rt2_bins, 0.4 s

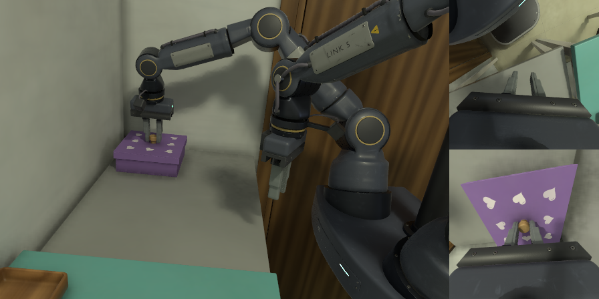R 579 -403 80, -4 -18 -98, 98 -20 0, 22. L 314 -23 123, 0 0 -100, 60 80 0, 26. Base. Camera 528 574 445, -15 -92 -37, -99 13 10

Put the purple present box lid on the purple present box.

0 128 128 128 128 128 128 144 128 128 128 128 128 128 194 128 128 128
